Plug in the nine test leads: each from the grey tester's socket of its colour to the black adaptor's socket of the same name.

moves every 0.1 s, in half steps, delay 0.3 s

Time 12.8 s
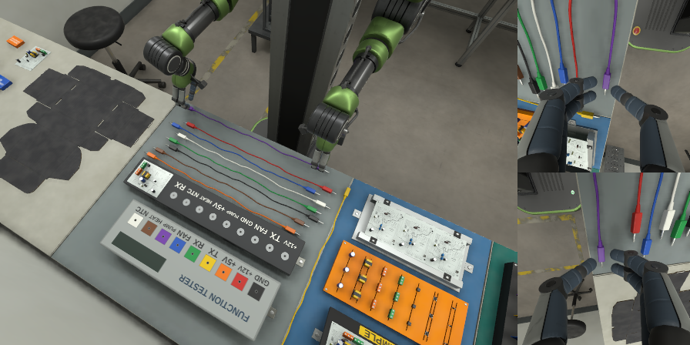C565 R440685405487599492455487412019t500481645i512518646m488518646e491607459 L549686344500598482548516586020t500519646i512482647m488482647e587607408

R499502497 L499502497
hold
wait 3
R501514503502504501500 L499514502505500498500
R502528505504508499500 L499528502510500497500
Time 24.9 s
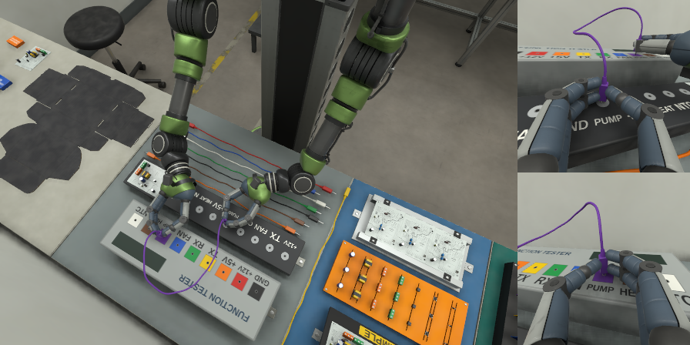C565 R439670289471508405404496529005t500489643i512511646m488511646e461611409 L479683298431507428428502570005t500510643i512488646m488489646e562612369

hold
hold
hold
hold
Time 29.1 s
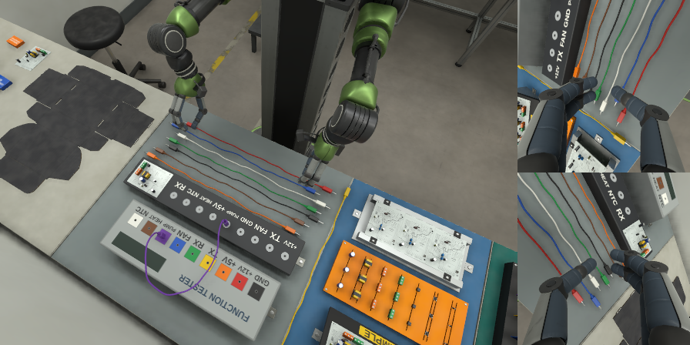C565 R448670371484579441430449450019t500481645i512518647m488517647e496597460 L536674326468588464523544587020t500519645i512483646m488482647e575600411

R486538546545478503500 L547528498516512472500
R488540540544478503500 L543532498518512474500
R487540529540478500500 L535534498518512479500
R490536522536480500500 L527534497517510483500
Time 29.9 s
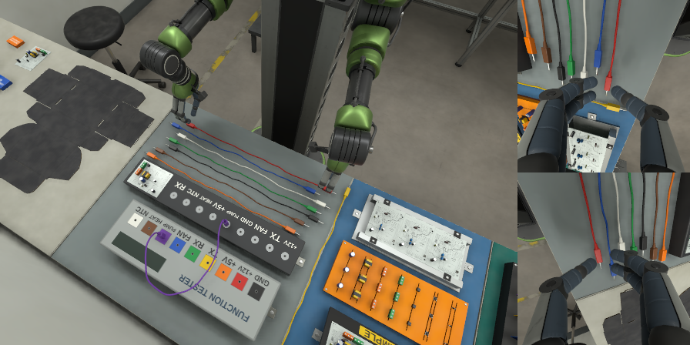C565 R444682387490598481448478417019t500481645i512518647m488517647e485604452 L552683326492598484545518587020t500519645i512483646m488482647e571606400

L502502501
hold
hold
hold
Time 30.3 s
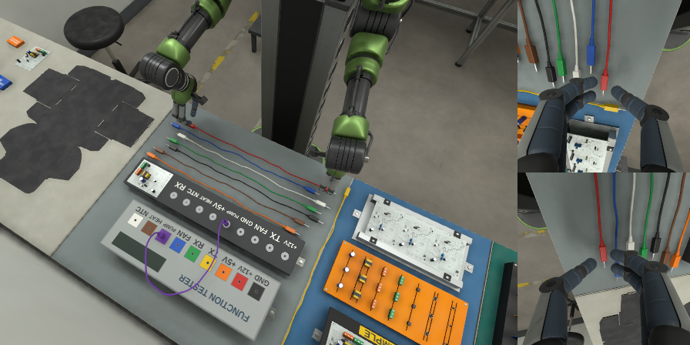C565 R443685387491599488452485414019t500481645i512518647m488517647e483605450 L553685326495599487548513587020t500519645i512483646m488482647e570606398

hold
hold
R500502500
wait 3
R501512498505498498500 L501514498503500499500
R499526496508498496500 L501526496505500498500
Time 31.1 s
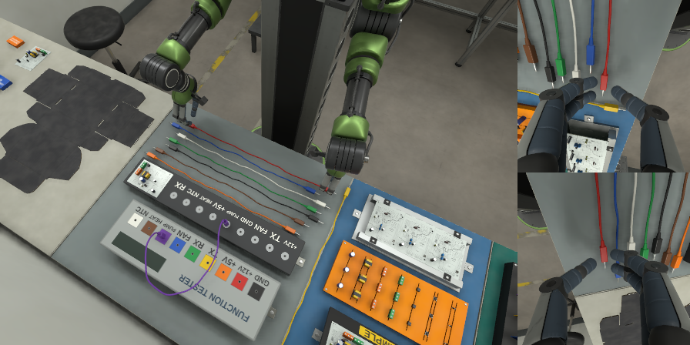C565 R443685387491599488452485414019t500481645i512518647m488517647e482605450 L553685326495599487548513587020t500519645i512483646m488482647e570606398

R499536496508498496500 L499538496505500498500
R499538496 L499538496
R500530500 L501530498
L503518503
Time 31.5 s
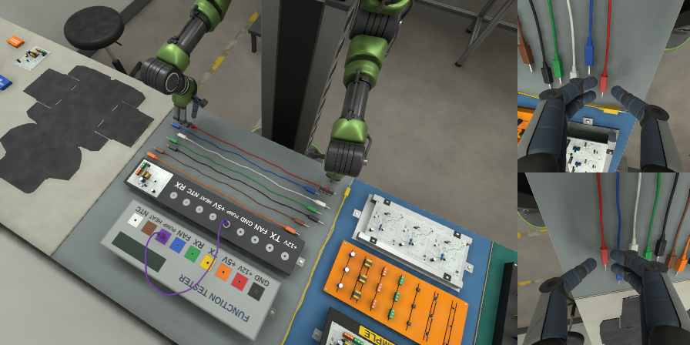C565 R443689387493599491452489413019t500481645i512518647m488517647e481607447 L553689326496599489548511587020t500519645i512483646m488482647e570607396

R502508505 L506508513
R507502511 L510500520
R509500516 L509490518
R509498518 L506482508
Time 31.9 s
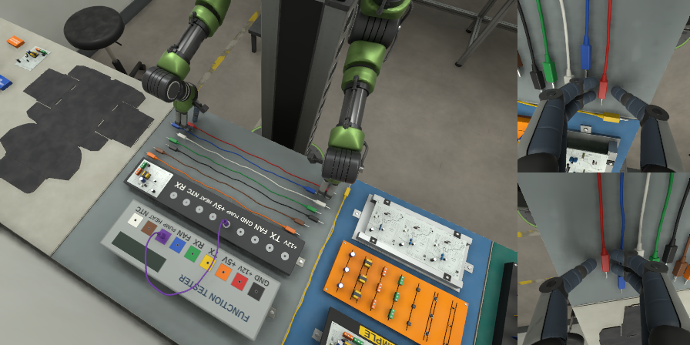C565 R443693387493599492452490413019t500481645i512518647m488517647e480607446 L553693326496599490548511587020t500519645i512483646m488482647e569608395

R506492513 L499472497496500492500
R502482505 L493468491494498487500
R499472496504502508500 L493474491
R496468488504502514500
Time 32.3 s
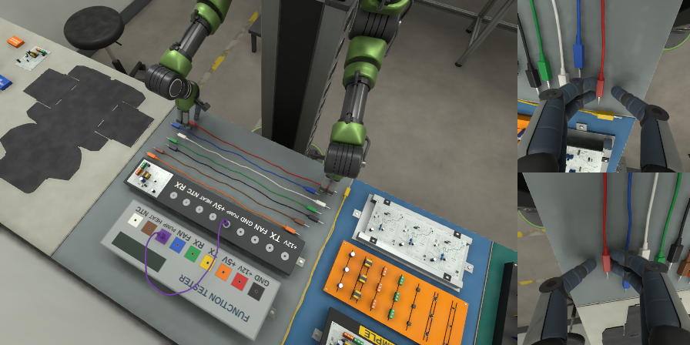C565 R444692389493599492452490413020t500481645i512518647m488518647e481606448 L554690328497599489548511587020t500519645i512482646m488482647e570607397

R498476489504502514500 L499494497499500497500
R498486493
hold
hold
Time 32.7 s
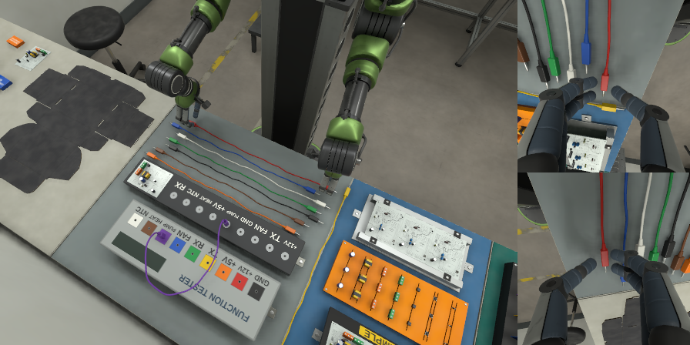C565 R444688388488599493452488413019t500481645i512518647m488518647e480606450 L553687327502599487548510587020t500519645i512482646m488482647e572607396

hold
R498520499503502499500 L500522500
R498538499t500504500i500496500m500496500 L497540501500498500500t500497500i500503500m500504500
R498540499503504499500t500505500i500495500m500495500 L498542499t500496500i500504500m500505500
R500530500t500505500i500495500m500495500 L498530499t500496500m500505500
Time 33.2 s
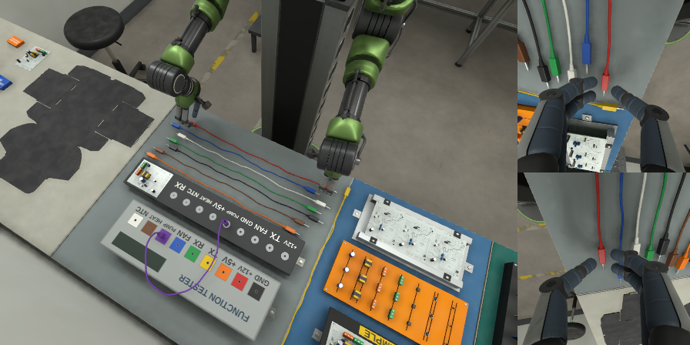C565 R444687388486599494452488413019t500481645i512518647m488518647e479606450 L553687327502599487548510587020t500519645i512482646m488482647e572607396

R500518500t500505500i500495500m500495500 L500518500t500496500i500504500m500505500
R502512501t500505500i500495500m500495500 L501512503t500496500i500504500m500505500
R500514500t500501500i500499500m500499500 L500514500i500504501m500505500
Rt500512494i500489495m500488495 L498516499t500496499i500504499m500505498
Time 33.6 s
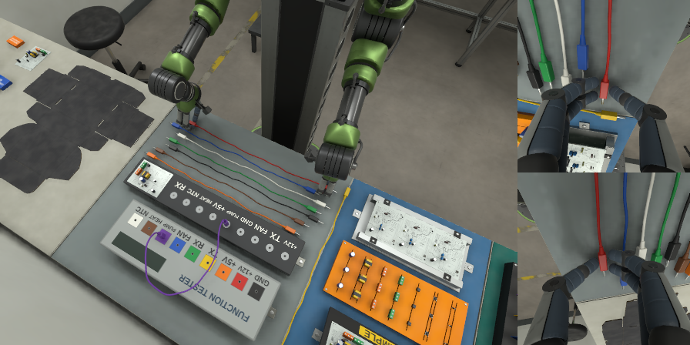C565 R444693388487599496451490414010t500486645i512513647m488513647e478607448 L553693326503599487547510588012t500516645i512486646m488486647e571607394

R499516497t500524486i500478489m500478489 L499516497t500484492i500515493m500516492
Rt500532479i500471483m500470483 Lt500472483i500524487m500525486
R499504496i500473485m500472485 L497506497t500469480i500527485m500527485
R499492496 L497492497t500470481
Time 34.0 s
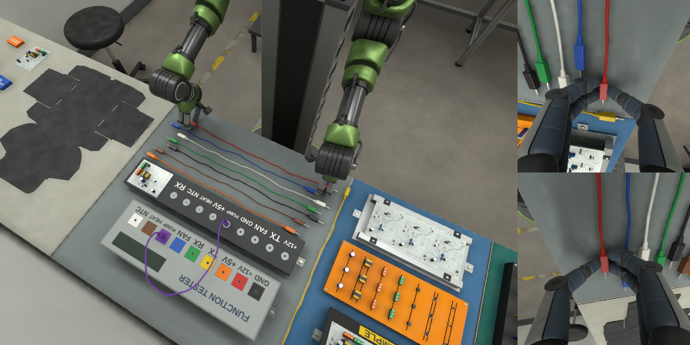C565 R444693388487599496450490414007t500488644i512512647m488512647e478607447 L553693327503599487547510588008t500513644i512487647m488488647e571607394

R501476496t500530481 L496476499
R503458497 L496460501498500499500t500471482
R504452499496498501500 L497452503496500501500
R506456500492498504500 L496456505495500502500
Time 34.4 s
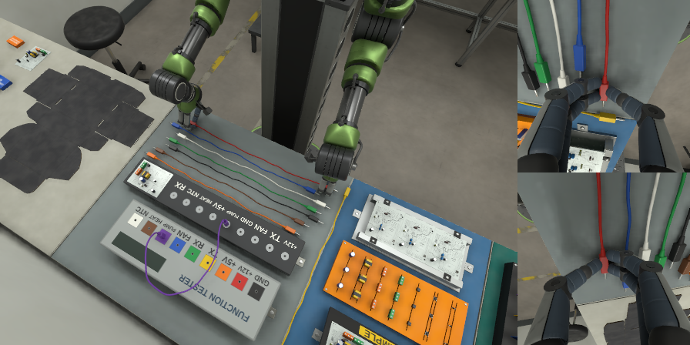C565 R444693388487599496450490414005t500490643i512512646m488512646e478607448 L553693327502599487547510588005t500511643i512489646m488489646e572608395

R506470502 L498468506495500502500
hold
hold
hold
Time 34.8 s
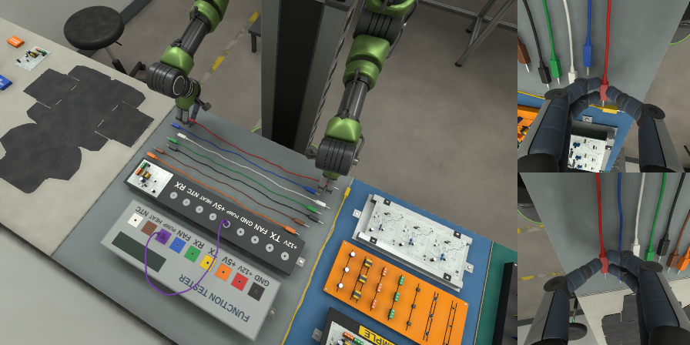C565 R444686387486599493451487414005t500490643i512512646m488512646e479606451 L552686327502599485547512587005t500511643i512489646m488490646e573606397

hold
hold
hold
R505486498494504498500 L494490492497496503500
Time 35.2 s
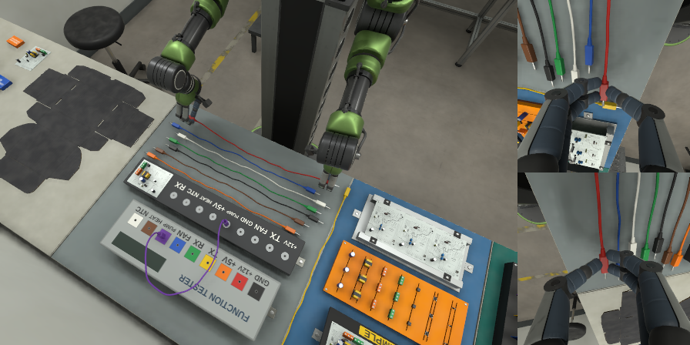C565 R444685387485599492451486414005t500490643i512512646m488512646e479605452 L552685327502599484547513587005t500511643i512489646m488490646e574606398

R513470494487510495500 L487480483493490508500
R522450487479514495500 L477468469488484515500
R528436480473518493500 L470458458485478518500
R535424474468520489500 L463450449481474523500
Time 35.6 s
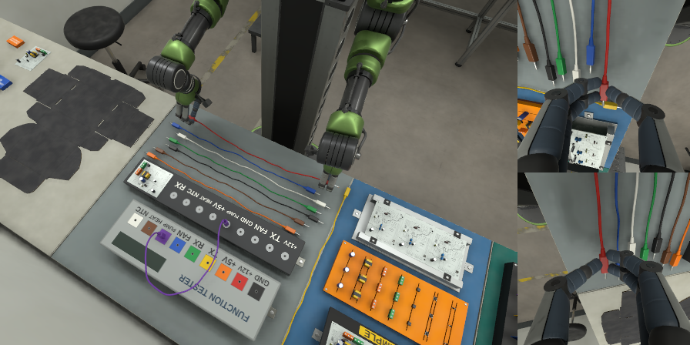C565 R445683387486599490449484415005t500490643i512512646m488512646e480605453 L551684326500598483545515588005t500511643i512489646m488490646e573606398

R540416470462522487500 L459444441481472525500
R543414462459522483500 L458442438482472527500
R545414457459522483500 L459440437483472530500
R546418448460520481500 L459440437485472531500
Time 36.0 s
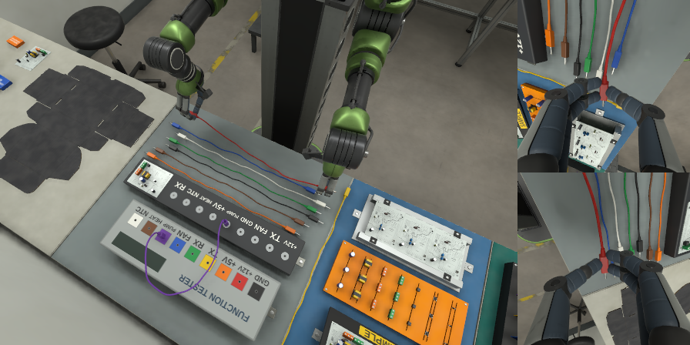C565 R451672383490596475439474425005t500490643i512512646m488512646e484601459 L545676318492596473530528591005t500511643i512489646m488490646e572606398

R545420444459518479500 L461440437488472534500
R546426438459518479500 L466442441492472535500
R544430435459518477500 L471442445495474538500
R544436431459516477500 L476442453496476541500
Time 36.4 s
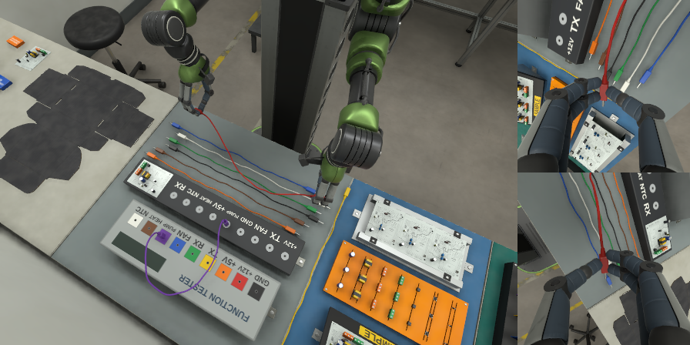C565 R458658374494589454428465440005t500490643i512512646m488512646e488597466 L538666307481591463510540591005t500511643i512489646m488490646e569607395

R543440428460514475500 L481444459495478545500
R539446425460512475500 L487446466495480545500
R536450422462512476500 L489446471494482547500
R536456415462510476500 L490448473496484547500
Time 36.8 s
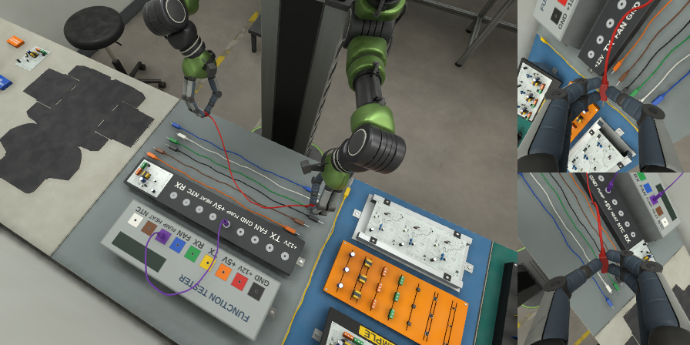C565 R465647362500577436419463456005t500490643i512512646m488512646e486596469 L534657299467584457487541590005t500511643i512489646m488490646e565608392

R536460411463510474500 L492450476496484547500
R536466405463510474500 L494454476494486547500
R534470399463510472500 L495458477494486547500
R534474393463510472500 L495464477492486546500
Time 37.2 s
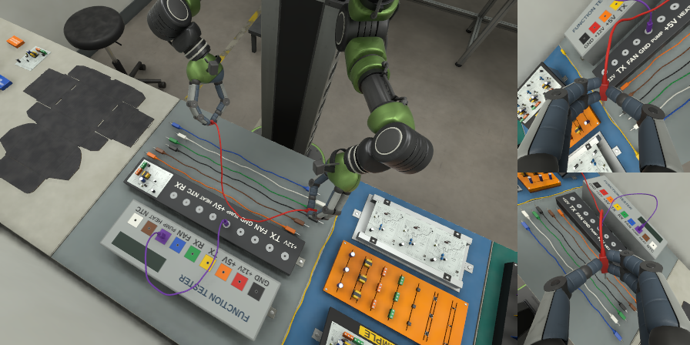C565 R472638348505561421411466469005t500490643i512512646m488512646e481597469 L531648294451572451467538587005t500511643i512489646m488490646e560609392

R533478389465510473500 L495470477492486546500
R532484380464510475500 L494476476491486548500
R532492373466510475500 L492482476491484548500
R532500369468510478500 L488490474490484545500
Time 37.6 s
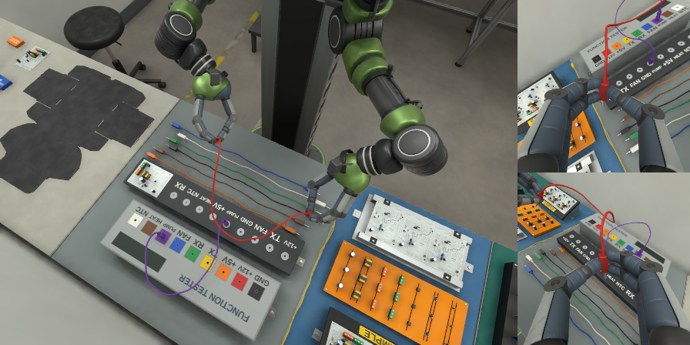C565 R477633331507543410405476481005t500490643i512512646m488512646e473602462 L530641290438555444452530582005t500511643i512489646m488490646e557609391

R530506366469512479500 L486500474489484543500
R527512363473512480500 L483510475490482541500
R525518363476514483500 L482520474491480537500
R523528364479514486500 L479530476490478533500
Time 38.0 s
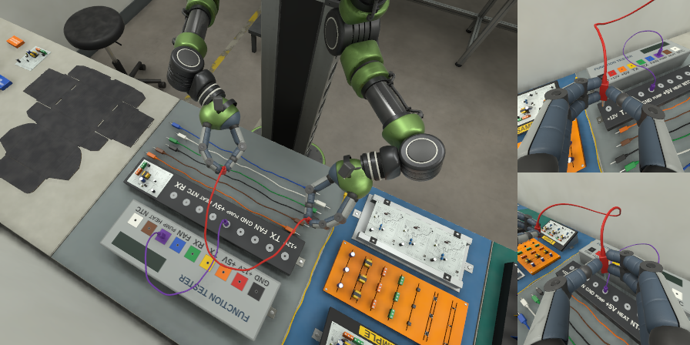C565 R482632309506524403401486490005t500490643i512512646m488512646e466608447 L528639285432535436438520576005t500511643i512489646m488490646e555609391

R522536366483514488500 L479542476492478529500
R520542373486514491500 L478554477491476524500
R515548380492514493500 L478562479493476521500
R512554394495514496500 L478572484495478515500
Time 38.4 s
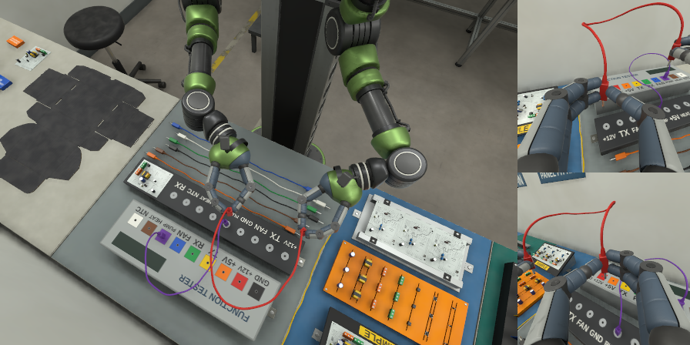C565 R486636287500511401400495499005t500490643i512512646m488512646e464612427 L525643281434518427427510568005t500511643i512489646m488490646e556609391

R509556410499514497500 L479578488497478509500
R506556430501512498500 L483578494500480506500
R503552450503512499500 L485574499501482503500
R501544468502510501500 L491560501502486501500
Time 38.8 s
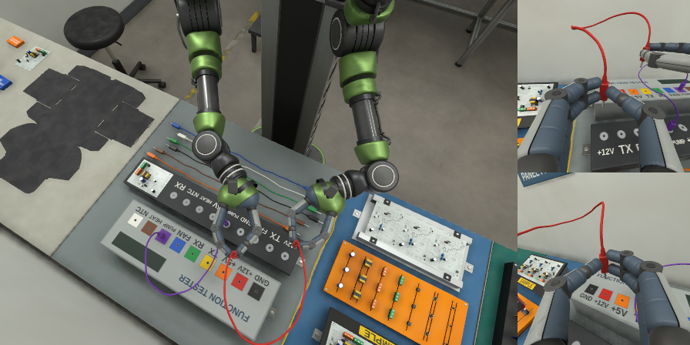C565 R488644268492507401400499507005t500490643i512512646m488512646e466611406 L521654277443509418418504557005t500511643i512489646m488490646e559609389

R500534481 L492548504500490500500
R499520491502504501500 L497530503
L497514503
hold
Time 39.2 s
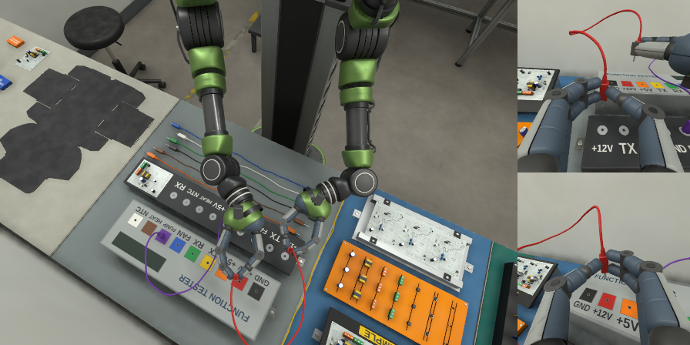C565 R488652261487508401401499513005t500490643i512512646m488512646e468608394 L519665276451508413413503550005t500511643i512489646m488490646e561610387

R499500502 L499500502501500498500
hold
hold
hold
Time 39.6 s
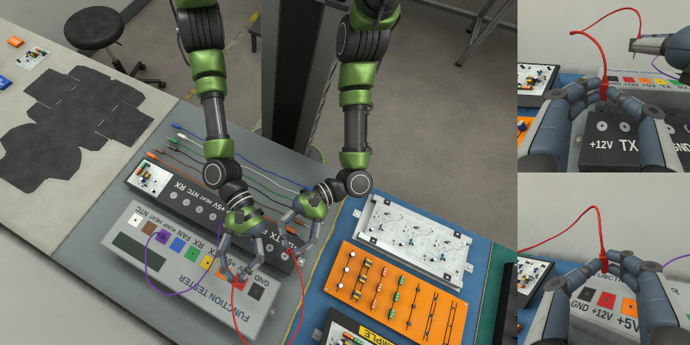C565 R488654260486509401401498514005t500490643i512512646m488512646e468608393 L519667276452508413413503549005t500511643i512489646m488490646e561610386

hold
hold
R499496504
hold
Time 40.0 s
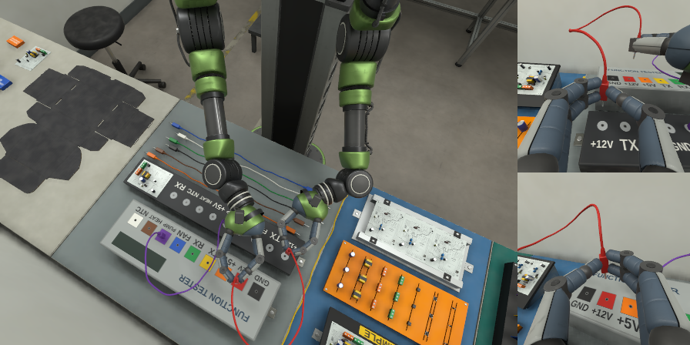C565 R488654260486509401401498514005t500490643i512512646m488512646e468608393 L519667276452509413413503549005t500511643i512489646m488490646e561610386

hold
hold
hold
R501500503
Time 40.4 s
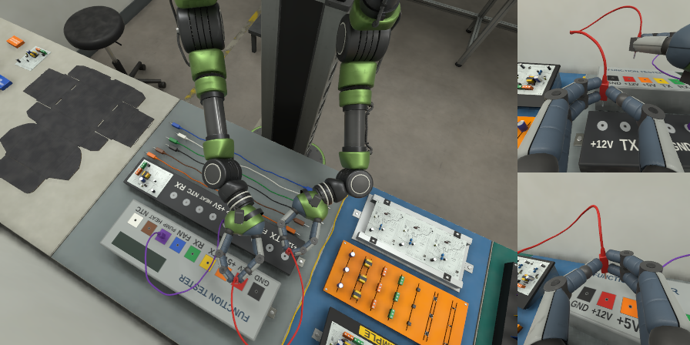C565 R488653260486509401401498514005t500490643i512512646m488512646e468608393 L519667276452509413413503549005t500511643i512489646m488490646e561610386

R501508503e501510498 L499508502e500510500
R501524503e501526498 L499526502e500528500
R499542502e501542498 L499542502e501544498
R499550502e501552498 L499550502e500552500
R499546502e500550500 L499546502e499550502
R499530502e500536500 L499530502e499536502
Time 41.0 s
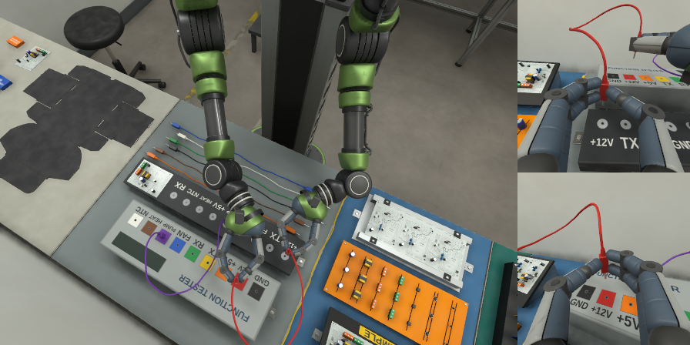C565 R488657260486509401401498514005t500490643i512512646m488512646e468611393 L519670276452509413413503549005t500511643i512489646m488490646e561613386

hold
L501504504
hold
hold
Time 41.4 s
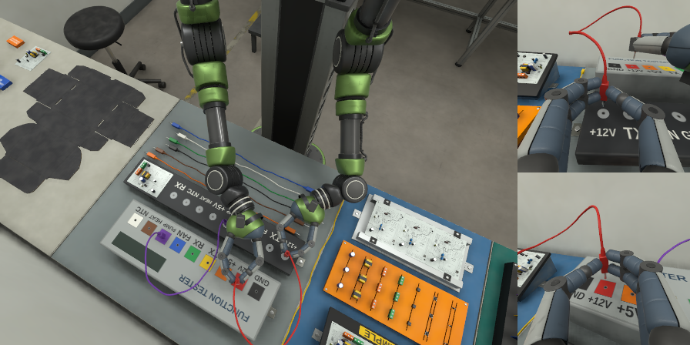C565 R488663260486509401401498514005t500490643i512512646m488512646e468618393 L519676276452509413413503549005t500511643i512489646m488490646e562620386

hold
hold
hold
hold
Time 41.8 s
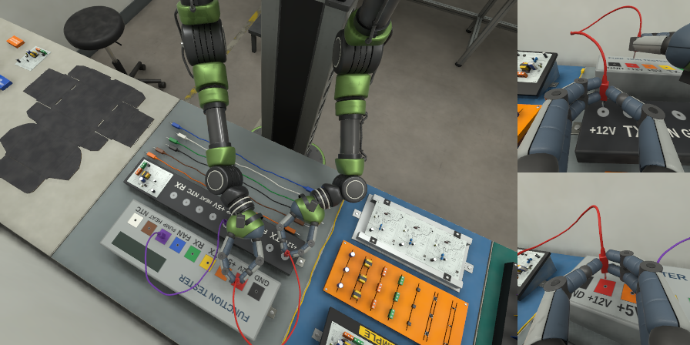C565 R488663260486509401401498514005t500490643i512512646m488512646e468618393 L519677276452509413413503549005t500511643i512489646m488490646e561620386

R502506505499500497500 L499504502
R504514508498500495500 L497508503
R502516507 L497512503499500502500
R501514504 L499512502
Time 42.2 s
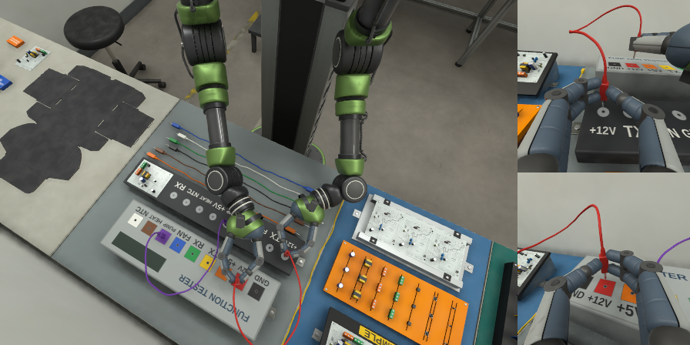C565 R488663260486509401401499514005t500490643i512512646m488512646e468618393 L519677276452509413413503549005t500511643i512489646m488490646e561620386

R499514502 L499512502
R499516502 L501514503
R501520503 L499518502
R501522503 L499522502
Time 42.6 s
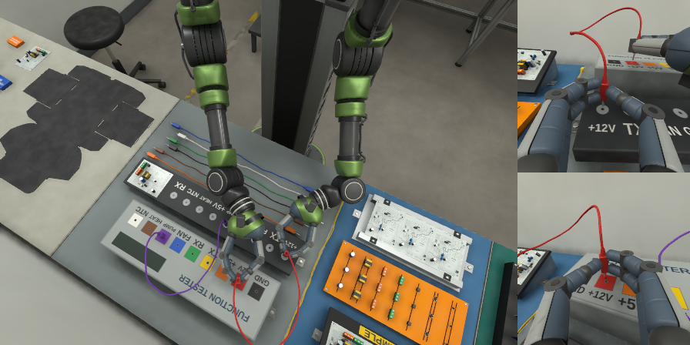C565 R488666261486508401401501514005t500490643i512512646m488512646e469617392 L519679276452508413413503549005t500511643i512489646m488490646e562620384

R501524503 L499526502
R499528502 L501528503
R499532502 L501532503
R499530502 L499530502t500472483m500527484
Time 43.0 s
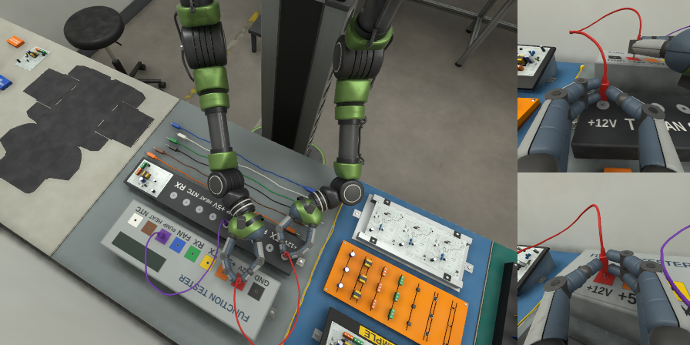C565 R488669261486508401401501514005t500490643i512512646m488512646e469616388 L519682276451507413413503549005t500511643i512489646m488489646e562621382

L499528502
R499522502 Lt500471482m500526485
hold
hold
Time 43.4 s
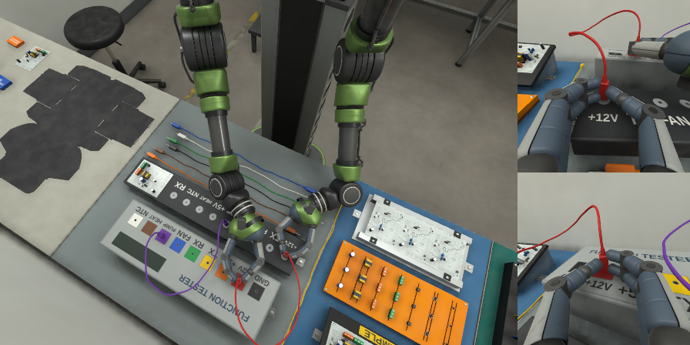C565 R488672261486506401401501514005t500490643i512512646m488512646e470614384 L519685276451506413413503549005t500511643i512489646m488489646e562621378

hold
R499516502t500523487i500479490m500479490 L499516502t500477488i500520491m500520490
R499514502t500508496i500493497m500492497 L499514502t500492496i500507497m500507497
R499512502t500499500i500501500m500501500 L499512502t500501500i500499500m500499500
R499508502t500498500i500502500m500502500 L499508502t500502500i500498500m500498500
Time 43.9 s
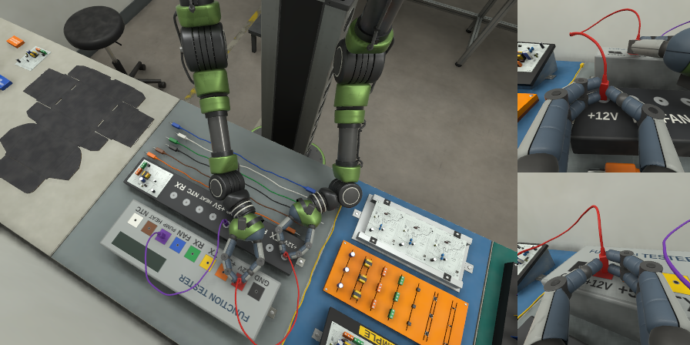C565 R488672261486506401401500514005t500490643i512512646m488512646e470614384 L519685277451506413413503549005t500511643i512489646m488489646e562621378

R500504506t500497500i500503500m500503500 L501502504t500502500i500498500m500498500
R500498513 L503498510
R501494526t500498500 L512494521t500501500m500498500
R504490544t500501500m500502500 L519490536
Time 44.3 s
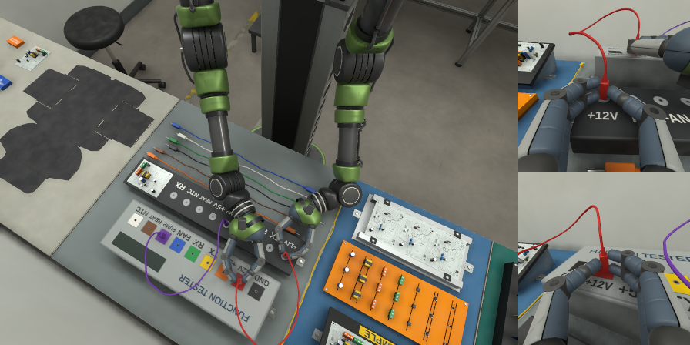C565 R489672261486507401401500514009t500487643i512514646m488514647e470615385 L519685277451507413413503549009t500514643i512486646m488488646e562621379

R510478574t500501500 L526478552
R513468596500498500500 L529470561500500500500t500498500m500499500
R510468597499492504500t500498501i500501500m500502500 L526470552500508494500t500500501i500498500m500497500
R501474585497486508500t500496502 L520476539500518487500t500502501i500497500m500497500
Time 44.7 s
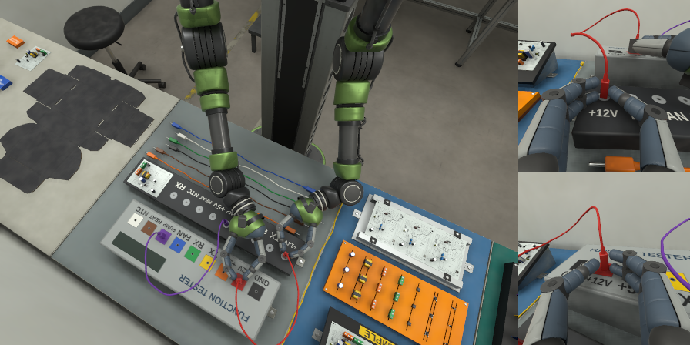C565 R489671264486508401401501514012t500486643i512516646m488516647e469618395 L520684280451508413413503549012t500515643i512486646m488486646e561620385

R494480576499482510500t500495502i500502500 L516482527500526481500t500504502m500497500
R488484574500480513500 L515486522502530477500t500504502
R485486579502478513500 L515488522505534474500
R478488586505480517500 L515488524506534470500
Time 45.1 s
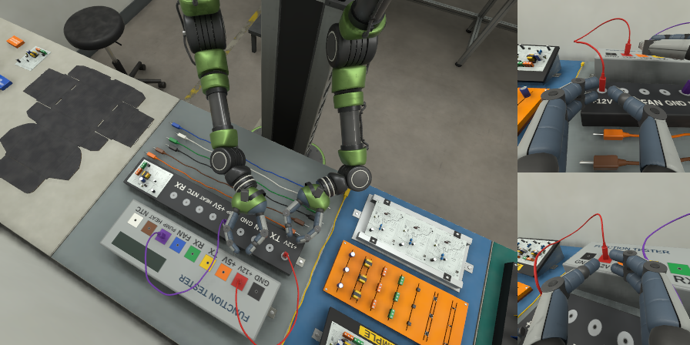C565 R491667280491508401400498509016t500484644i512517646m488518647e466622413 L524679288447510416416506554014t500515644i512484646m488484646e557619392

R474490592509480518500t500499500 L516488527507534469500t500501500
R468492595510482520500 L516490527508534467500
R464494595513484522500 L514490526508532465500
R460494596515486522500 L513492524509532463500
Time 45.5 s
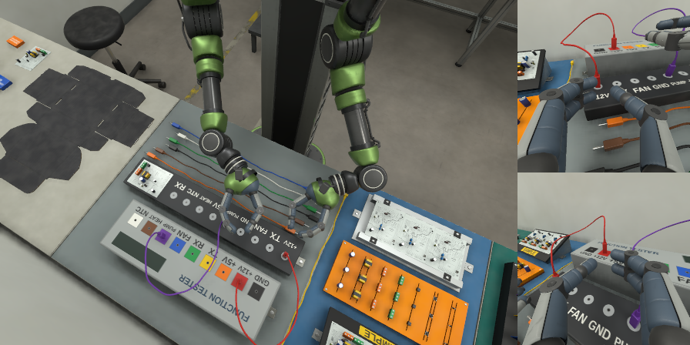C565 R488664292502509400401490497019t500482645i512518646m488518647e464622428 L526677292434521428429516569019t500518645i512483646m488482646e554619391

R457496597519488524500 L511492523507530462500
R454498598522490527500 L509494522508528460500
R452502600526492528500 L506496524506528460500
R447502600528494529500 L506498524506526460500
